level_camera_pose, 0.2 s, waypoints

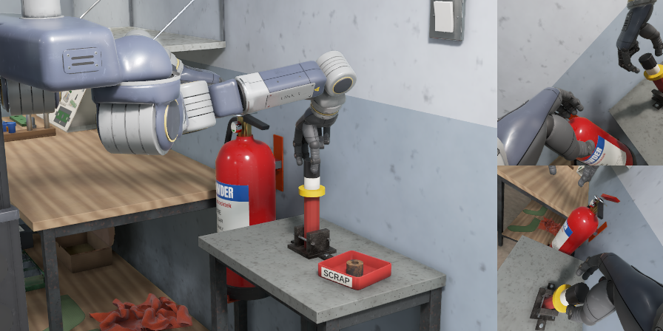R 121 421 1612, 0 100 0, -25 0 97, 54, tips 15 13 124, 24 82 125, 6 82 125, -10 40 66, -21 40 60. L -82 338 1747, 26 94 22, -88 33 -35, 56, tips 15 -11 124, 21 -82 125, 4 -82 125, -12 -83 122, -28 -85 109. Base. Camera 620, 0 25 97, 100 2 0
R530605653500600500475500597054t500500500i500500500m500500500r500500500l500500500 L479585687526594522412533465056t500500500i500500500m500500500r500500500l500500500 B500500500

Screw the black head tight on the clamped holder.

R532606653500600500475500597046t500504500i500495500m500495500 L480585687526594522412533465056m500501500r500500499l501501499
